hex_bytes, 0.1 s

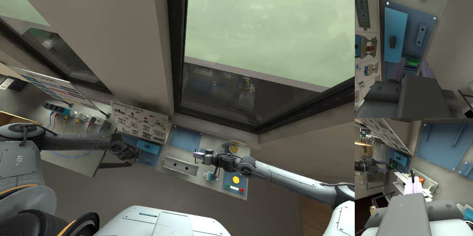R 115 768 52, -69 68 24, 72 65 24, 5. L -275 852 54, 0 100 -2, -23 -2 -97, 45. Base. Head 8 69. Camera 967, 0 93 36, 100 0 0

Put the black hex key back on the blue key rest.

7DE87F7FB78B73F6EAFFF7858108888087FF81F842800800800800800
